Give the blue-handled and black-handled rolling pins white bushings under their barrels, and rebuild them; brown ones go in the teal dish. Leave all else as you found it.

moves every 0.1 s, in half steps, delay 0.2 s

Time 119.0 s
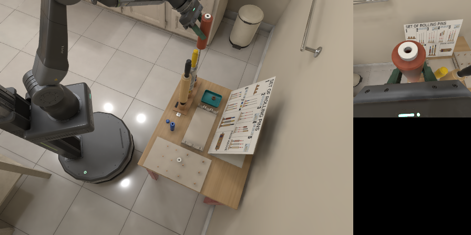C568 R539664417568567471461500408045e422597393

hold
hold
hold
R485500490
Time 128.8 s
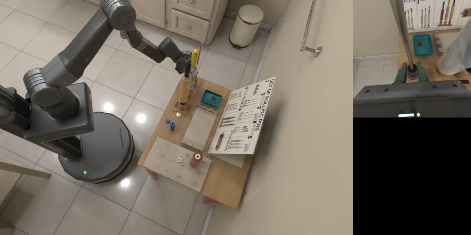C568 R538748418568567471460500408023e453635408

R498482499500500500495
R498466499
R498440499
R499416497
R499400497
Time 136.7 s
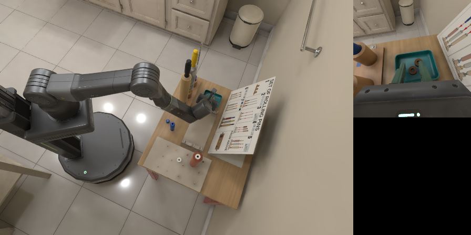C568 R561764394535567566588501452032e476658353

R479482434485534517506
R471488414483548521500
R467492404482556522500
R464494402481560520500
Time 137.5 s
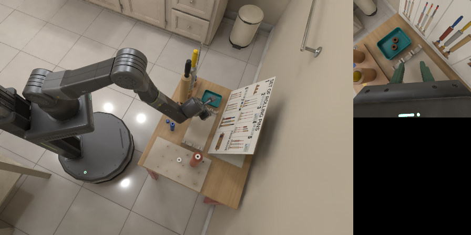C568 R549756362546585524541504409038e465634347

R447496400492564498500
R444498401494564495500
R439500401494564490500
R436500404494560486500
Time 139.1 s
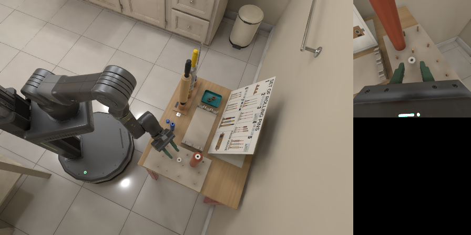C568 R508761307554567449431500427038e460632328

R526530479
R531536473
R525532477
R516520486
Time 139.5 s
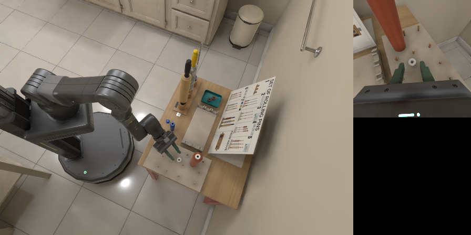C568 R512766304554567449431500427038e462638324

R507506495
hold
R497498501
R497498501500500500462
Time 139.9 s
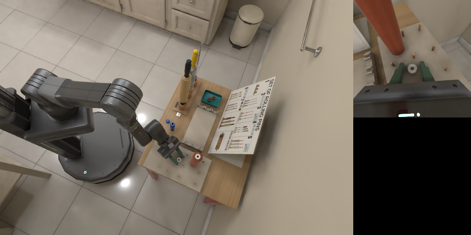C568 R515770301554567449431500427038e463641323

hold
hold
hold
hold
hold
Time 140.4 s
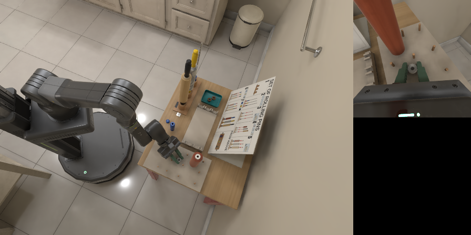C568 R515770301554567449431500427022e463641323

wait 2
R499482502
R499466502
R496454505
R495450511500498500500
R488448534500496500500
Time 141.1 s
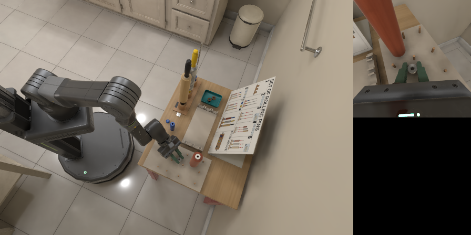C568 R515765301554567449431500427022e461636324

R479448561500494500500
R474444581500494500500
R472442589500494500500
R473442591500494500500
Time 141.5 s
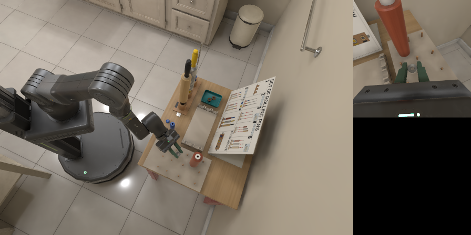C568 R512754310556567451434500425023e457625333

R476442591500494500500
R477440591498494499500
R479440592498494499500
R484440592500492500500
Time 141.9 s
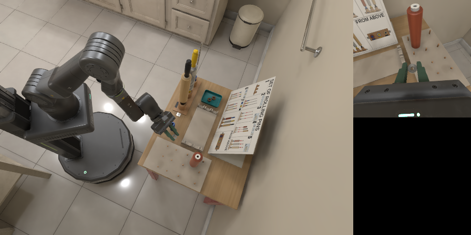C568 R507742329558567454437500422022e450613349

R486438591500492500500
R489436590500494500500
R491436591500494500500
R495436591500494500500
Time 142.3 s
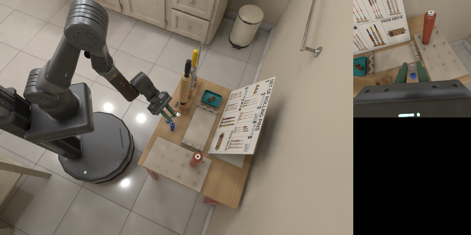C568 R504729349560567456442500419022e439603365

R501434589500492500500
R506434588500492500500
R510432585501494498500
R514432585501494498500
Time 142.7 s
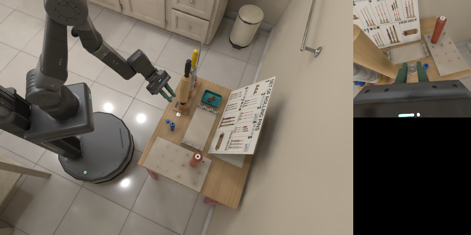C568 R504715369562567460446500416022e426595377

R521432584500492500500
R527432582500492500500
R532430580500492500500
R538432577500492500500
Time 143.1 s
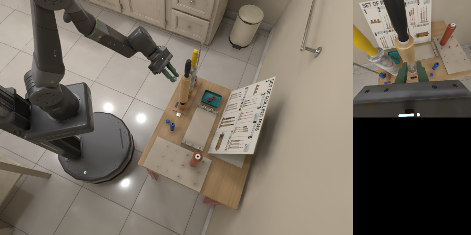C568 R509700388564567463451500413022e417592384

R546434574501494498500
R554438571501494498500
R563444567500492500500
R571454559498492499500
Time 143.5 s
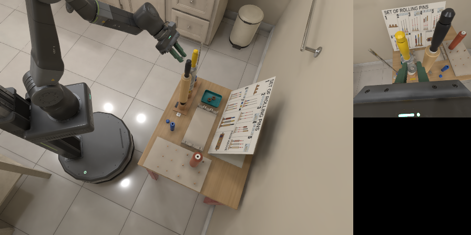C568 R518686404566567467455500411022e416593389

R575468552499494497500
R561484534501496498500
R541494516
R518498504501498498500
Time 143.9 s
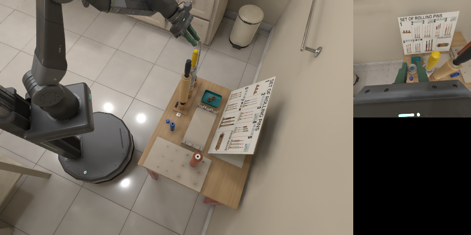C568 R534678417568567470459500409022e423599395

R504498500
hold
hold
hold
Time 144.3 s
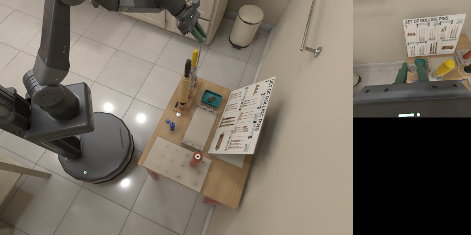C568 R538678418569567471460500408022e425600396

hold
R497500496
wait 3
R499508497
R500520496
R499528497
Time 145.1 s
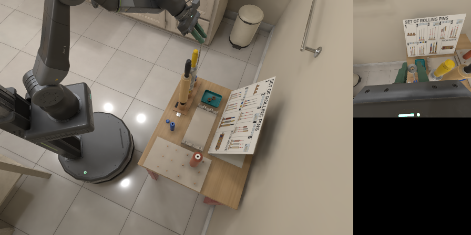C568 R538678418569567471460500408022e425601396

R499536497
R496558498
R499582497
R499596497
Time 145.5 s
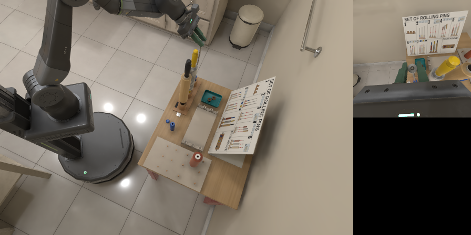C568 R538686418568567471460500408022e428603397

R498602499
R498602499
R498604499
R496604498
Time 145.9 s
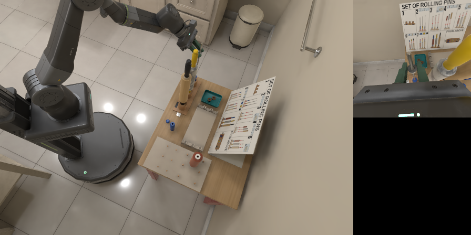C568 R538707418568567470460500408022e437612401

R496604498
R499602497
R499600497
R498584499
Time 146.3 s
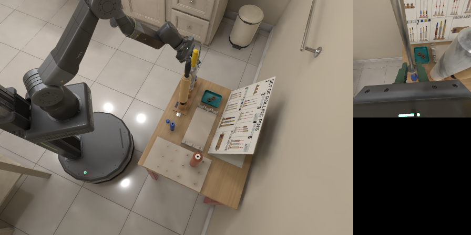C568 R538730418569567470460500408022e447624405

R498562499
R498540499
R499524497
R499510497
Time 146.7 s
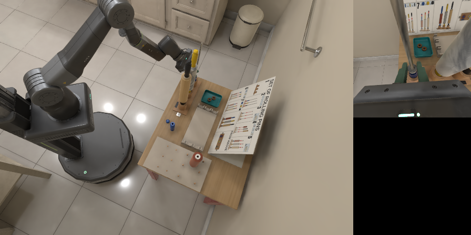C568 R538747418569567471460500408022e453634408

R498502499
R498502499499500502500
hold
hold
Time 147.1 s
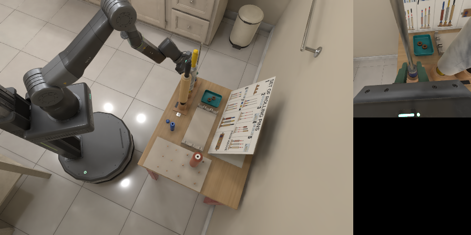C568 R538749418569566471460500408022e453635408

R498498499500500500500
hold
hold
hold
R499498497500500500516
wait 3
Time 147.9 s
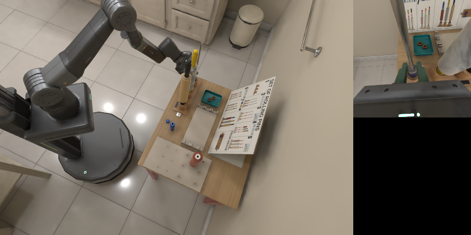C568 R538749418569566470460500408022e453635408

R498498499
R489490504502500501500
R476480508
R460464514
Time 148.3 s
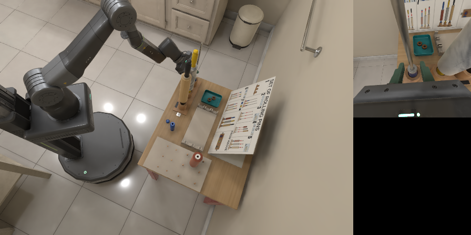C568 R538748418568567470460500408038e453635408

R450454516500500500528
R447458503
R451470482500504500500
R446478451500506500500
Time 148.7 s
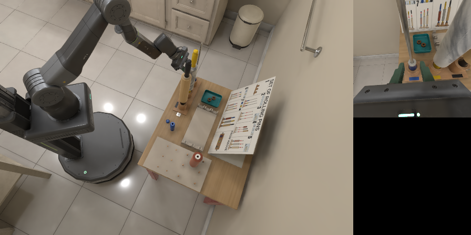C568 R529741421568567471461500408038e445626409

R435478428500506500500
R430480410500508500500
R434482403500508500500
R442484400500508500500
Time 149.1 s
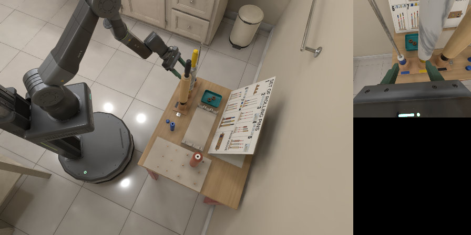C568 R516736410567567468457500410066e441616402

R451484396499508502500
R463484390499508502500
R472486388500508500500
R485488386500508500500
